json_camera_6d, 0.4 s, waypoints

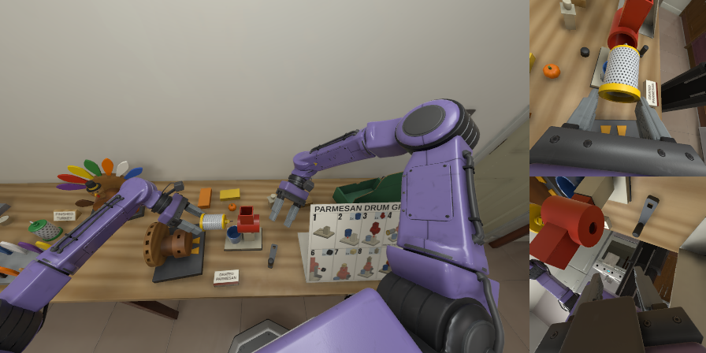R 53 144 586, -42 90 -10, 81 43 39, 52. L -229 162 621, 72 55 43, 4 58 -81, 59. Base. Camera 1548, 0 -71 -71
{"right": {"position": [0.053, 0.144, 0.586], "rotation": [-0.396, -0.081, 0.915, 0.814, 0.430, 0.390], "gripper": 0.052}, "left": {"position": [-0.229, 0.162, 0.621], "rotation": [0.696, -0.599, -0.396, 0.036, 0.580, -0.814], "gripper": 0.059}, "base": [0.000, 0.000, 0.000]}

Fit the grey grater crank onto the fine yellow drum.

{"right": {"position": [0.037, 0.213, 0.628], "rotation": [0.108, 0.172, 0.979, 0.972, 0.190, -0.141], "gripper": 0.052}, "left": {"position": [-0.192, 0.169, 0.634], "rotation": [0.780, -0.526, -0.340, 0.029, 0.573, -0.819], "gripper": 0.049}, "base": [0.000, 0.000, 0.000]}
